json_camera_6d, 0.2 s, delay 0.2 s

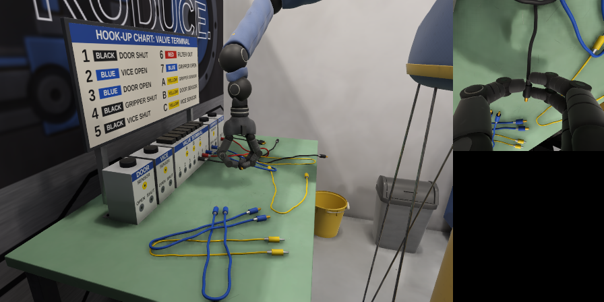R 45 54 962, 1 96 28, 97 -8 24, 6, tips 0 -17 158, 15 10 160, -15 14 161. Base. Camera 1287, 0 -94 -33
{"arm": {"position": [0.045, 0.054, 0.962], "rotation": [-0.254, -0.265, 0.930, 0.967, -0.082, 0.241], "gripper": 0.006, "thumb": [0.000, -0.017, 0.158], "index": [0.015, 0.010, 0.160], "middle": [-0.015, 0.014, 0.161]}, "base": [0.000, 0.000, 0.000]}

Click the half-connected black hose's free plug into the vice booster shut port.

{"arm": {"position": [0.008, 0.023, 0.924], "rotation": [0.268, -0.271, 0.924, 0.963, 0.097, -0.251], "gripper": 0.000, "thumb": [0.000, 0.003, 0.146], "index": [0.015, -0.007, 0.151], "middle": [-0.015, -0.004, 0.151]}, "base": [0.000, 0.000, 0.000]}
